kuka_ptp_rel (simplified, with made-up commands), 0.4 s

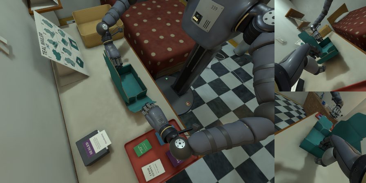R joints 54 50 -68 84 114 -60 -72, 520 -181 881, 1 19 -98, 4 98 19, 44, tips 15 17 124, 21 75 125, 4 77 125, -12 77 122, -28 79 110. L joints 66 51 -80 70 145 -70 -96, 537 216 935, -2 -44 -90, 6 90 -44, 40, tips 15 -19 124, 21 -74 125, 4 -75 125, -13 -74 122, -28 -77 110. Torso joints 731. Camera 714 338 1513, -27 -39 -88, -85 52 3

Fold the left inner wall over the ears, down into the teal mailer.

R: PTP_REL {A1 -0.12, A2 -0.03, A3 -0.05, A4 0.04, A5 -0.09, A6 0.16, A7 -0.04}
R: GRIP(43.0)
L: PTP_REL {A1 -6.64, A2 -3.10, A3 6.25, A4 -6.69, A5 -1.77, A6 -3.78, A7 -4.33}
L: GRIP(40.3)
SET_torso({t1 1.6})
